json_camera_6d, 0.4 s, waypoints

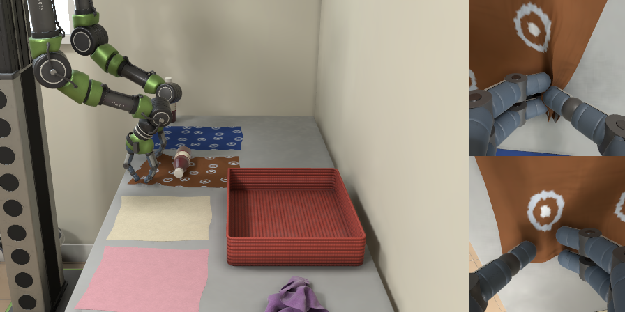R -300 69 1901, 0 93 37, 99 5 -13, 17, tips 0 -18 145, 12 16 147, -12 17 147. L -289 -7 2104, 3 93 37, -100 3 1, 0, tips 0 5 141, 12 -5 144, -12 -5 144. Base. Camera 1587, 0 -93 -37
{"right": {"position": [-0.300, 0.069, 1.901], "rotation": [0.143, -0.363, 0.921, 0.990, 0.049, -0.134], "gripper": 0.017, "thumb": [0.000, -0.018, 0.145], "index": [0.012, 0.016, 0.147], "middle": [-0.012, 0.017, 0.147]}, "left": {"position": [-0.289, -0.007, 2.104], "rotation": [0.003, 0.373, -0.928, -1.000, 0.025, 0.007], "gripper": 0.000, "thumb": [0.000, 0.005, 0.141], "index": [0.012, -0.005, 0.144], "middle": [-0.012, -0.005, 0.144]}, "base": [0.000, 0.000, 0.000]}

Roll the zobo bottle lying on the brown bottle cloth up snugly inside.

{"right": {"position": [-0.300, 0.063, 1.900], "rotation": [0.143, -0.365, 0.920, 0.990, 0.035, -0.139], "gripper": 0.028, "thumb": [0.000, -0.025, 0.145], "index": [0.012, 0.024, 0.147], "middle": [-0.012, 0.023, 0.147]}, "left": {"position": [-0.289, -0.007, 2.104], "rotation": [0.002, 0.374, -0.928, -1.000, 0.025, 0.008], "gripper": 0.000, "thumb": [0.000, -0.011, 0.131], "index": [0.012, 0.009, 0.136], "middle": [-0.012, 0.009, 0.137]}, "base": [0.000, 0.000, 0.000]}
